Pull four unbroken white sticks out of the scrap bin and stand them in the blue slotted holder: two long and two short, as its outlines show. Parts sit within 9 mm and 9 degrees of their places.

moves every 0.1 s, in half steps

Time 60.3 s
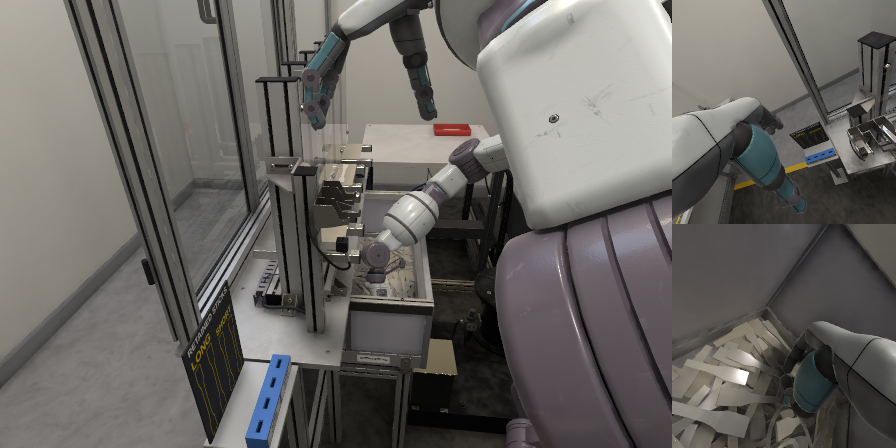C530 R531741490487599505515507401000t524546633i527570635m509555581e611624560 L515534383499600500600501504119t521514652i530370654m506370654e537532281

Rt500501500i500499500
Rt500499500i500501500
R500500500
Rt500498500i500502500
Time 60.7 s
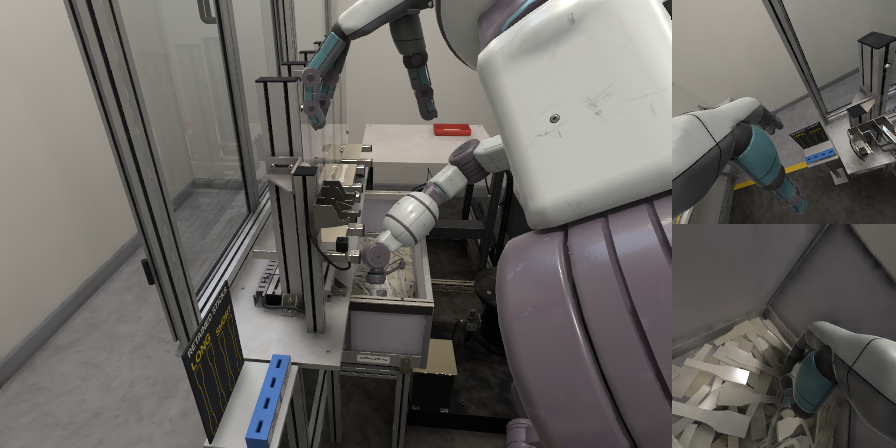C530 R531742490487599505515507401000t524545633i527571635m509555581e611624560 L515534382499600500600501504119t521514652i530370654m506370654e537532281

Rt500498500
Rt500496500i499503500
Rt500494500i499506500m500500503
Ri499506500m500500507
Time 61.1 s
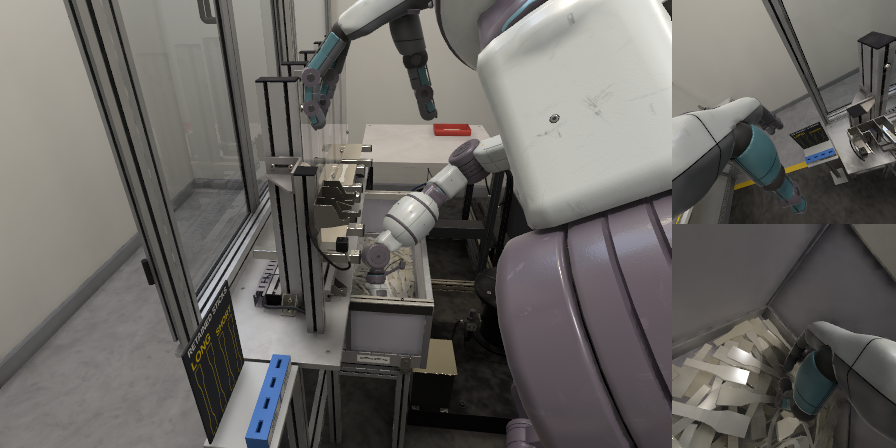C530 R531742490486599505515507401004t524540633i527576635m509555583e611624560 L515534382499600500600501504119t521514652i530370654m506370654e537532281

Rm500500508
Rm500500507
Ri500501501m500500505
hold
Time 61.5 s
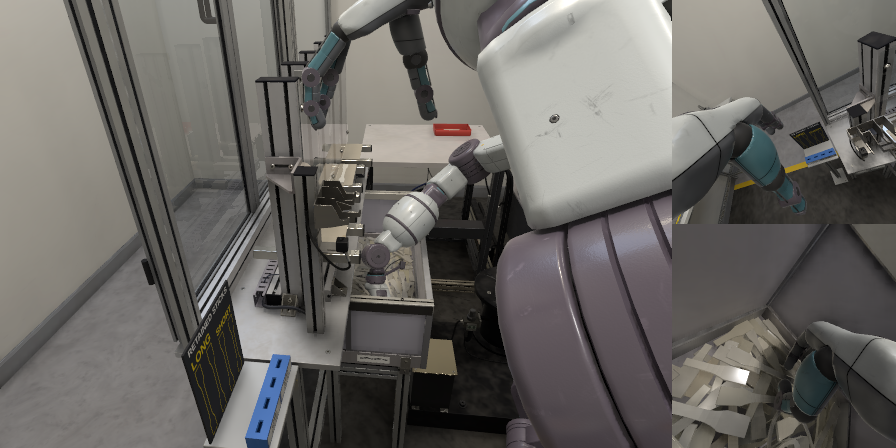C530 R531742490486599505515507401008t523538633i526579635m509554592e611624560 L515534382499600500600501504119t521514652i530370654m506370654e537532281

R500494500t501500500
R502488500
R508484501
R516484502
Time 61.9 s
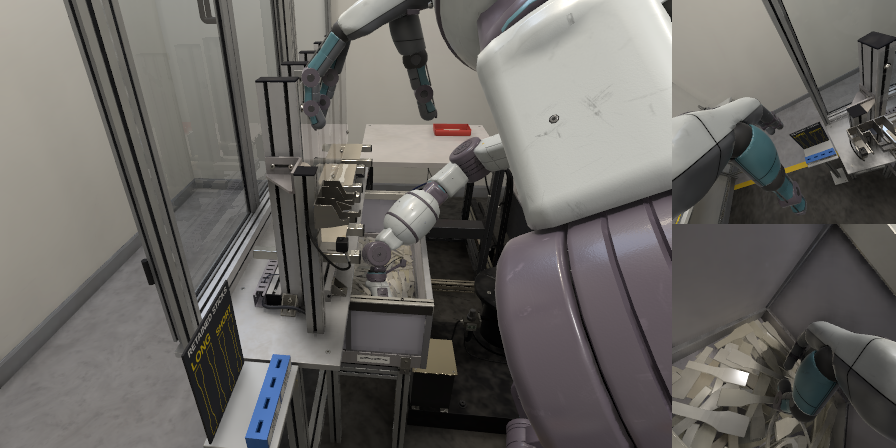C530 R532740491486599505515507401008t524538633i526579636m509554592e611623561 L514534382499600500600501504119t521514652i530370654m506370654e537532281

R518486503
R514490504
R508496503
hold
